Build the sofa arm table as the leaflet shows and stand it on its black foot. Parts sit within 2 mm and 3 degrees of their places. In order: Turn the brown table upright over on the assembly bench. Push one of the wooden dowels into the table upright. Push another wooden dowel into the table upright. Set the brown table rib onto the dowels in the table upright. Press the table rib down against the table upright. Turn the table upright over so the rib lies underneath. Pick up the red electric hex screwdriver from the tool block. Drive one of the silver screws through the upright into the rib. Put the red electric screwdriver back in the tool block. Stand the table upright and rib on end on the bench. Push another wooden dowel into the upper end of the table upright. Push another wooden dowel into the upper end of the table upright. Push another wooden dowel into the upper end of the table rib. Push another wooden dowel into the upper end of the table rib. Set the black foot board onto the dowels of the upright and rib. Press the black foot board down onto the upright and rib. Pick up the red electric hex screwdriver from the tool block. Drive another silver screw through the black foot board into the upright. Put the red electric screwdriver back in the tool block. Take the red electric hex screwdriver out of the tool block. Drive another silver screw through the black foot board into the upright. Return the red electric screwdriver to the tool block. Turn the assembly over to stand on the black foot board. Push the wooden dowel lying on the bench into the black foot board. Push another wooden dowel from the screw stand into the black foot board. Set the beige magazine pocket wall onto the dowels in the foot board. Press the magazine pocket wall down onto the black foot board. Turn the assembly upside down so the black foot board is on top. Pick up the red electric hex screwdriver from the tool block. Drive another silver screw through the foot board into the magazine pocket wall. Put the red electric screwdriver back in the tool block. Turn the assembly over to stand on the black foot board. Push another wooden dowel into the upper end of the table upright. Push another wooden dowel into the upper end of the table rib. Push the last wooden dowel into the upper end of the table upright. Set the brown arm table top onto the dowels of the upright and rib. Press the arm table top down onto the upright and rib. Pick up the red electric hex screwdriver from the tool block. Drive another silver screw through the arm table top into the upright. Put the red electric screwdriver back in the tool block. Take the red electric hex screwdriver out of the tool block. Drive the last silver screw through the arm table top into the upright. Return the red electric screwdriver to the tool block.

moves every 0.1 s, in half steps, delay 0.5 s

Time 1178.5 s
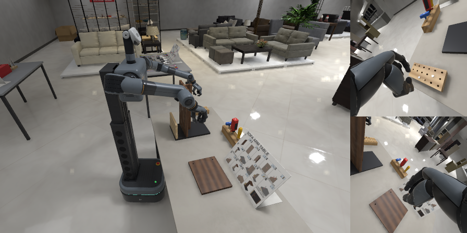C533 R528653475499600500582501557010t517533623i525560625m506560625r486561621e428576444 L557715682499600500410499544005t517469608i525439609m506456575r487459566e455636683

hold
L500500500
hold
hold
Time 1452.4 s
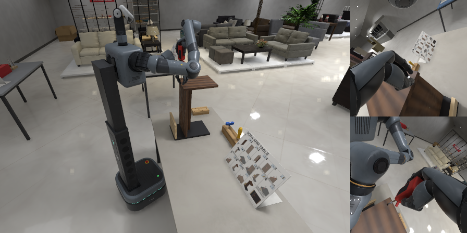C533 R509586608499600498428501569035t516521623i526573624m506573624r486566621e525588522 L512629570511599495410512541010t517467623i525440624m506440625r486439620e434611655

L498498501
hold
R499502498 L500502500
R497506495 L502508500
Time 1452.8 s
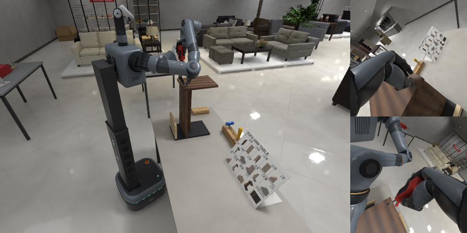C533 R509586608499600498428500569035t516521623i526573624m506573624r486566621e525588522 L517629569512599496405513530010t517467623i525440624m506440625r486439620e438611650

R497510495 L502512500
R499510498 L500512502
R500508500 L500512502
R500510500 L501512502
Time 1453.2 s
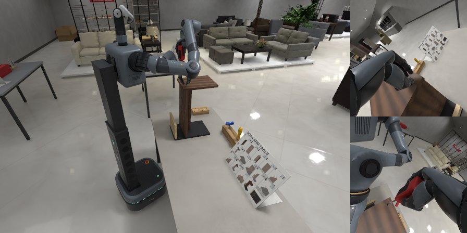C533 R509586608499600498428500569035t516521623i526573624m506573624r486566621e525588522 L517629569512599496405512530010t517467623i525440624m506440625r486439620e438611650

R498514500 L502512500
R498518500t509546480m499482494 L502512500
R498512500 L500510500
R498504500 L500508500
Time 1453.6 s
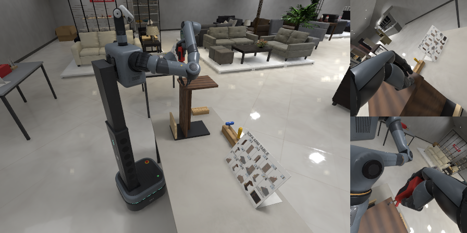C533 R509588607499600498428500569035t516521623i526573624m506573624r486566621e525589521 L517631570512599496405512530010t517467623i525440624m506440625r486439620e438612650

L498510500
L498512500502500500500
L500514500t501501501
Rt506546480m499483494 Lt501503501
